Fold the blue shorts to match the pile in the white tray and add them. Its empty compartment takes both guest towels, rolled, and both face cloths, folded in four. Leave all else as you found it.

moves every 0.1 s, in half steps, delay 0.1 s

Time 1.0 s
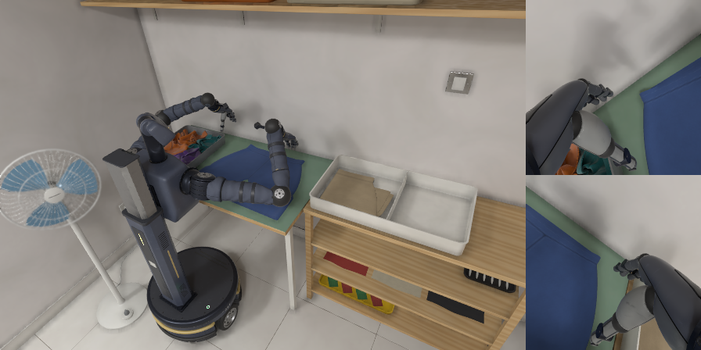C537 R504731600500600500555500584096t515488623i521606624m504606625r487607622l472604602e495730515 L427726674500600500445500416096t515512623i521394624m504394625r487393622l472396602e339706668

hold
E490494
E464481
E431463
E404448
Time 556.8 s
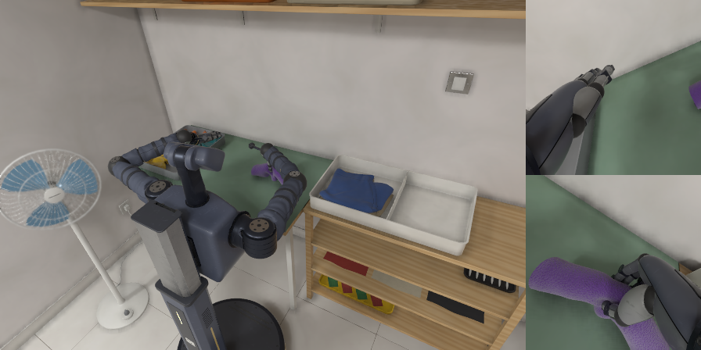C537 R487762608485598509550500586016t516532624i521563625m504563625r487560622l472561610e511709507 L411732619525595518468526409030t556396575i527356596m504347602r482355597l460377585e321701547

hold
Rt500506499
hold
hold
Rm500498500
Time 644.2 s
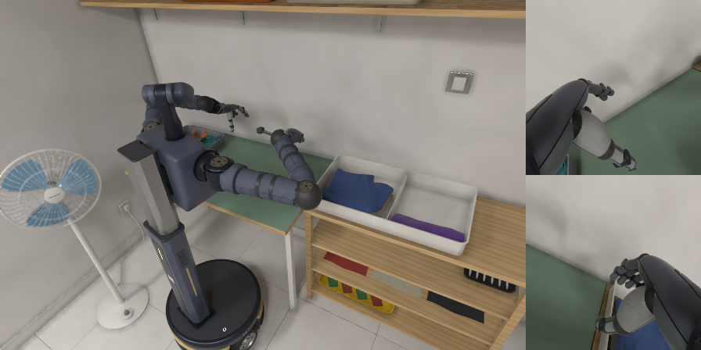C537 R510702568502592539552466578065t515507625i521587626m504587626r487587622l472589609e517677452 L449702634532594507439526425096t515512623i524394624m506394625r490460566l479461560e345668648

hold
hold
hold
hold
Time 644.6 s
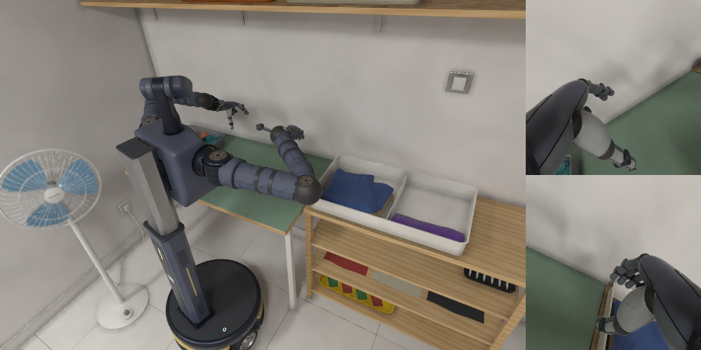C537 R510700568502592539552466578065t515507625i521587626m504587626r487587622l472589609e517672451 L449700634532594506439526425096t515512623i524394624m506394625r490460566l479461560e345664648

hold
hold
hold
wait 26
L490508510502496500500t500494501i500505501m500504500
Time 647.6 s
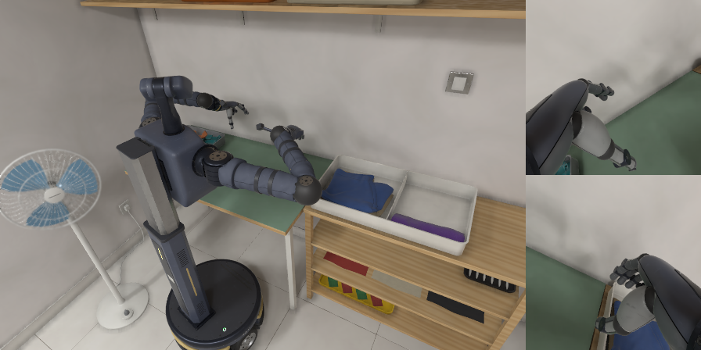C537 R510699568502592539552466578065t515507625i521587626m504587626r487587622l472589609e517673451 L449699634532594507439526425096t515512623i524394624m506394625r490460566l479461560e345664648

L481518523506494498500t500484501i500514501m500512500
L471528535508490498500t500484501i500514501m500513500
L465534545508488498500t500487500i500512500m500513500
L463538549510486498500t500488500i500512500m500513500
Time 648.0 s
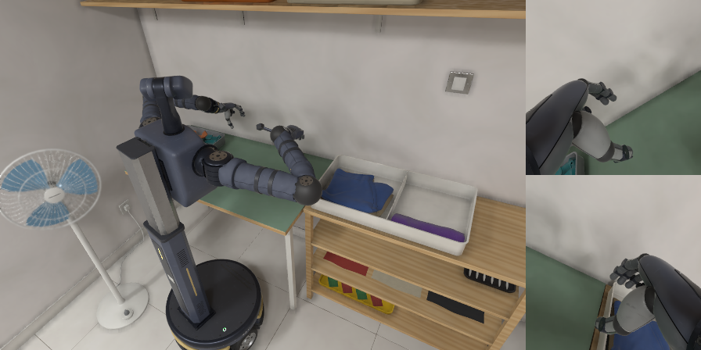C537 R510699568502592539552466578065t515507625i521587626m504587626r487587622l472589609e517673451 L444704640533594513444530423075t515497624i524408625m506406625r490460566l479461560e341667648

L463538547510486498500t500492500i500510500m500512500
L463538547510486498500t500494500i500505500m500505500
L463536547512486496500t500499500i499500500m500500501
L463538547512486496500t500493500i500503500m500502500r500500499l500500499
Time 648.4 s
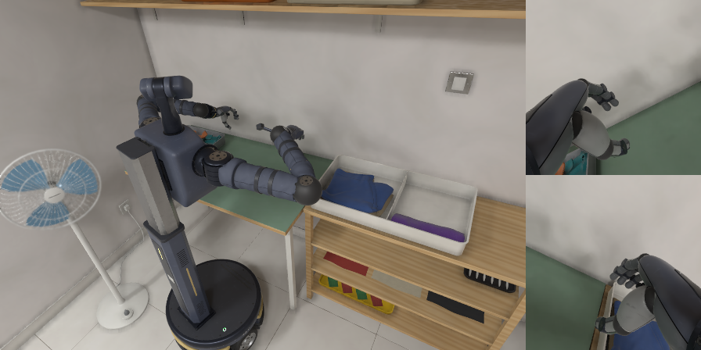C537 R510699568502592539552466578065t515507625i521587626m504587626r487587622l472589609e517673451 L436713652533591524454538420055t515487624i524418626m506417625r490460566l479461560e330673644

L463538547510488498500t500499500i500502500l500499500
L465538549510488498500t500495500i500504500m500504500l500500499
L465538549510486498500t500503500i500499500m500501500l500500501e480504491
L463538547512486498500i500499500
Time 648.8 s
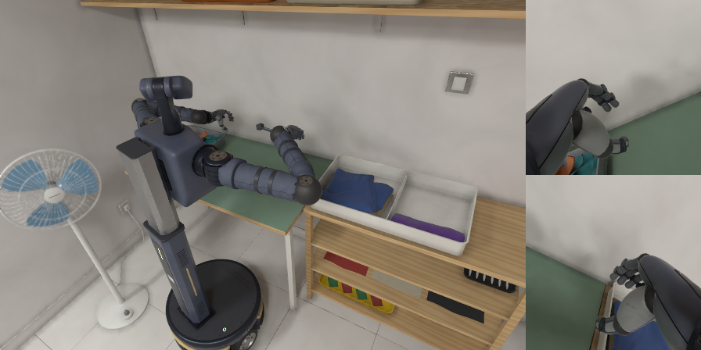C537 R510699568502592539552466578065t515507625i521587626m504587626r487587622l472589609e517672451 L429720662532589533461544419048t515484624i524421626m506420625r490460566l479461559e325675641

L463536549512486496500
L463538547510486496500
L465536545510486498500
L473528537508490498500
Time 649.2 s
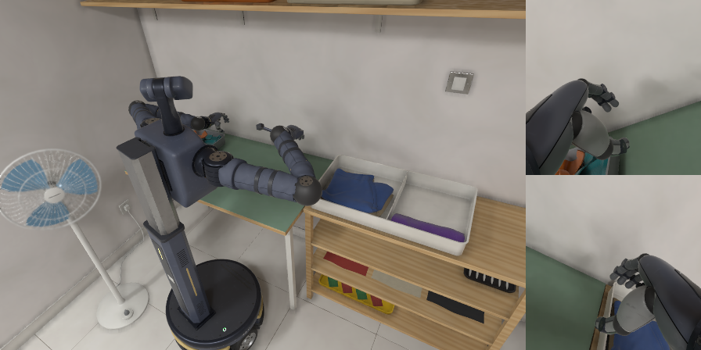C537 R510699568502592539552466578065t515507625i521587626m504587626r487587622l472589609e517673451 L420729674530584544472552419052t515487624i524420626m506420625r490460566l478461560e321678639

L483520527506494498500
L490510512
hold
L500500500500498500500
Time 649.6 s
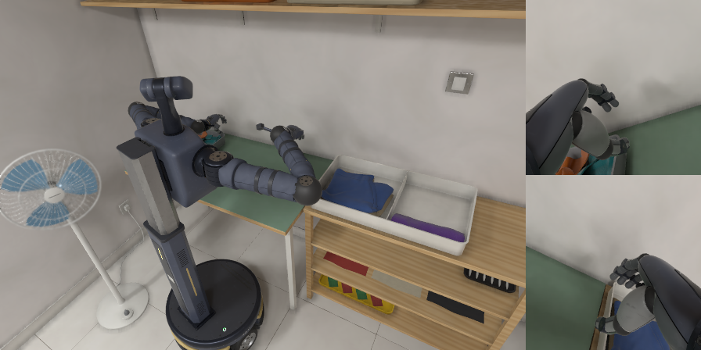C537 R510699568502592539552466578065t515507625i521587626m504587626r487587622l472589609e517673451 L418732678530583547475555420052t515487624i524420626m506420625r490460566l478461560e321678639

hold
hold
hold
hold
Le496516494
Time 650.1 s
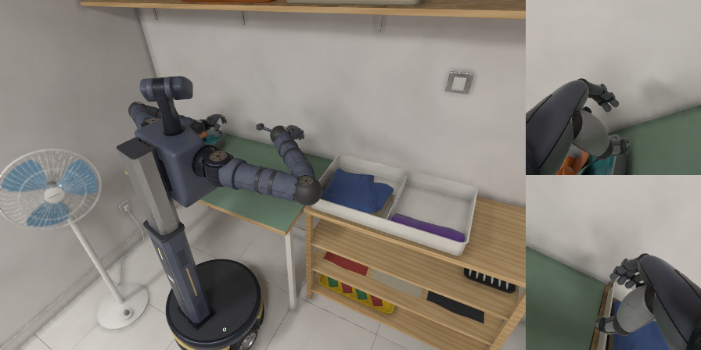C537 R510699568502592539552466578065t515507625i521587626m504587626r487587622l472589609e517673451 L418732678529583548475555420052t515487624i524420626m506420625r490460566l478461560e321678639

Le492522492
Le492520492
L500498500e492520492
Le492520492
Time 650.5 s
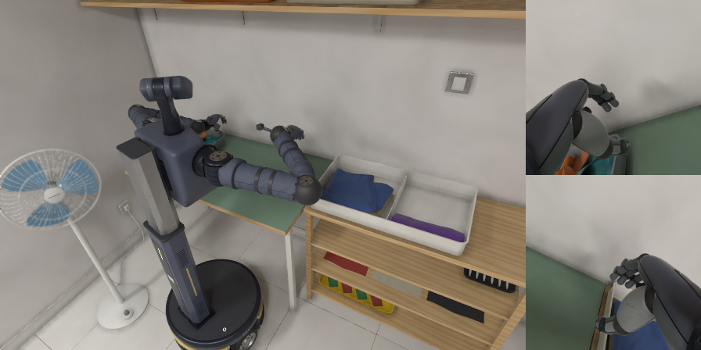C537 R510699568502592539552466578065t515507625i521587626m504587626r487587622l472589609e517672451 L418732678529583547475555420052t515487624i524420626m506420625r490460566l478461560e319683637

Le494522492
Le492526490
Le494524490
Le494524490
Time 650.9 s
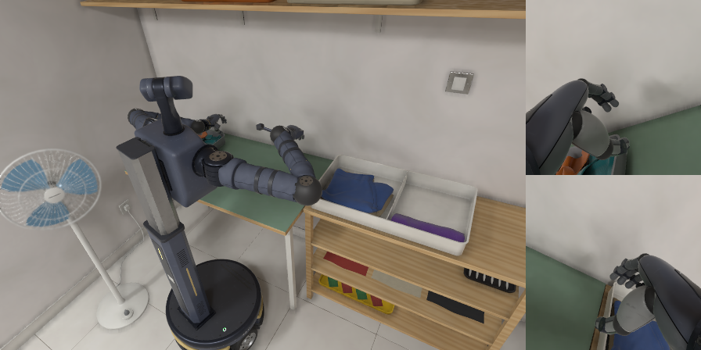C537 R510700568502592539552466578065t515507625i521587626m504587626r487587622l472589609e517673451 L418732678529583547475555420052t515487624i524420626m506420625r490460566l478461560e318687636

Le494524490
Le494528488
Le496532486
Le496536484
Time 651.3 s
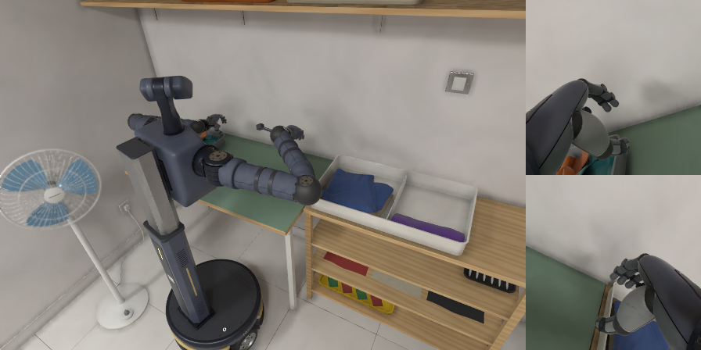C537 R510699568502592539552466578065t515507625i521587626m504587626r487587622l472589609e517673451 L418732678529583547475555420052t515487624i524420626m506420625r490460566l478461560e317692634

Le495540482
Le497546478
Le499552474
Le501558470
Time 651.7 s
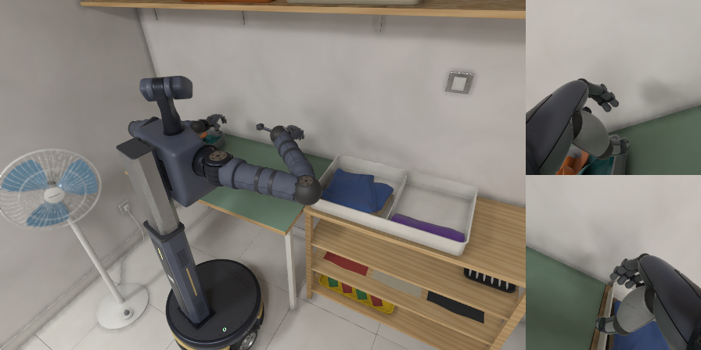C537 R510699568502592539552466578065t515507625i521587626m504587626r487587622l472589609e517673451 L418732678529583547475554420052t515487624i524420626m506420625r490460566l478461560e316701630

Le505564466
Le511568462
Le517572457
Le523574453
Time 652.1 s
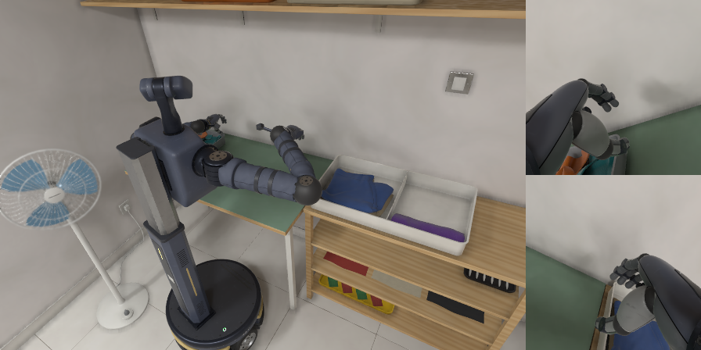C537 R510699568502592539552466578065t515507625i521587626m504587626r487587622l472589609e517673451 L418732678529583547475554420052t515487624i524420626m506420625r490460566l478461560e317714622

Le531576449
Le535568449
Le523542467
hold
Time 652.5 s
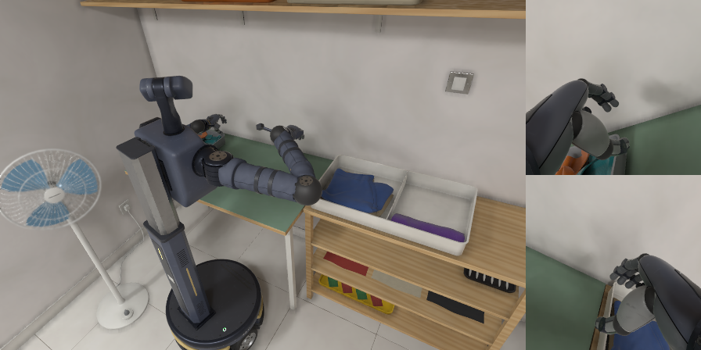C537 R510699568502592539552466578065t515507625i521587626m504587626r487587622l472589609e517672451 L418732678529583547475554420052t515487624i524420626m506420625r490460566l478461560e324731611

hold
hold
Le506508494
Le521530477
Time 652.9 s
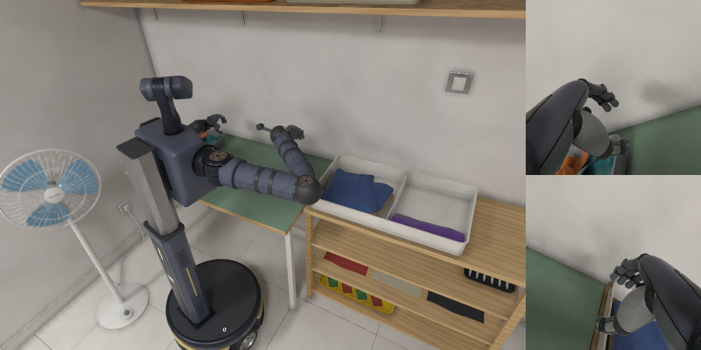C537 R510699568502592539552466578065t515507625i521587626m504587626r487587622l472589609e517673451 L418732678529583548475555420052t515487624i524420626m506420625r490460566l478461560e324731611

Le537546461
Le547552453
Le553548450
Le557546452
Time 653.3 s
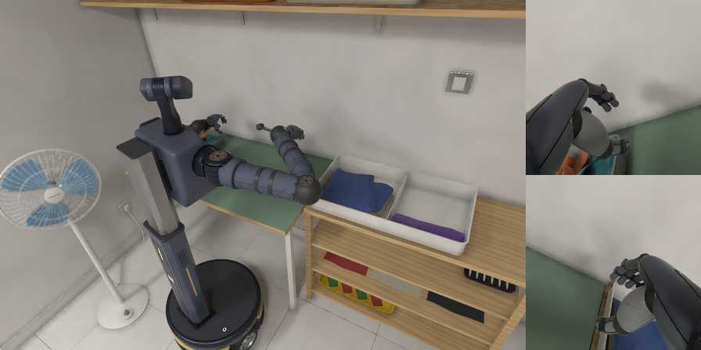C537 R510699568502592539552466578065t515507625i521587626m504587626r487587622l472589609e517673451 L418732678529583547475555420052t515487624i524420626m506420625r490460566l478461560e331740603

Le561540454
Le563536454
Le565530456
Le547520469
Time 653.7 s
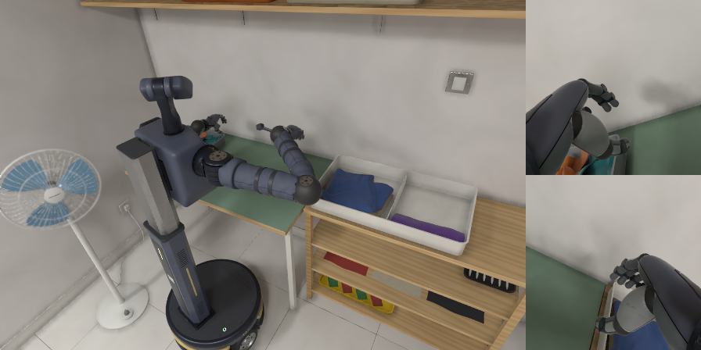C537 R510699568502592539552466578065t515507625i521587626m504587626r487587622l472589609e517673451 L418732678530583547475554420052t515487624i524420626m506420625r490460566l478461560e344748593

hold
hold
L482502503500496500500
L464506505500494500500
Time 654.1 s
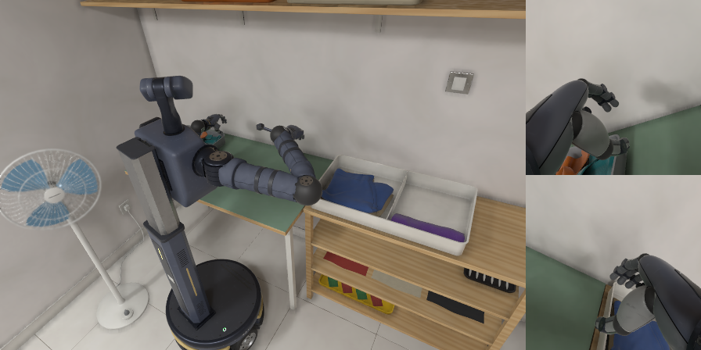C537 R510699568502592539552466578065t515507625i521587626m504587626r487587622l472589609e517673451 L418732678529583548475555420052t515487624i524420626m506420625r490460566l478461560e349751589

L448508508498490500500
L436510510498488500500
L430512510500486500500
L430512508500486502500
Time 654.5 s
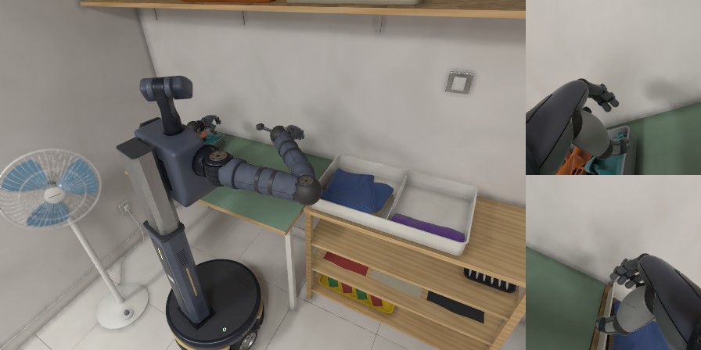C537 R510699568502592539552466578065t515507625i521587626m504587626r487587622l472589609e517673451 L407733679526583549481554418052t515487624i524420626m506420625r490460566l478461560e345751586

L432512506498486502500
L432512504498486500500
L432512504498486500500
L430512504500486500500
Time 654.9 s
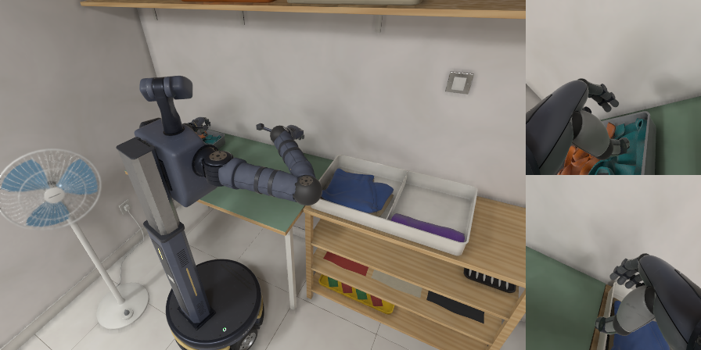C537 R510699568502592539552466578065t515507625i521587626m504587626r487587622l472589609e517673451 L392736681521584550489553416052t515487624i524420626m506420625r490460566l478461560e338750580

L430512502500484500500
L432514500498484502500
L432514500498484502500
L430514500500484500500
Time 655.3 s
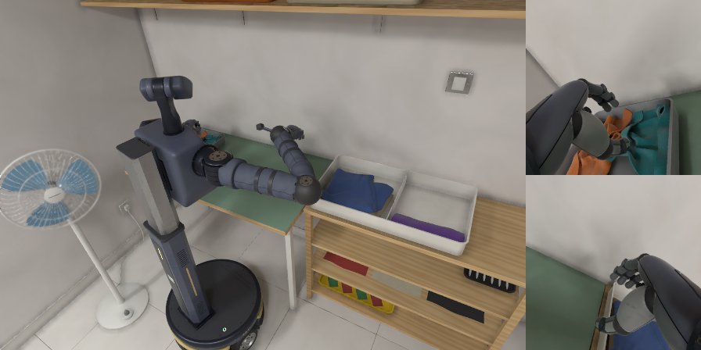C537 R510699568502592539552466578065t515507625i521587626m504587626r487587622l472589609e517673451 L377739682515584552498553415052t515487624i524420626m506420625r490460566l478461560e334749574

L430514498500484500500
L432514496500486500500
L432514494498486500500
L434514494498484500500
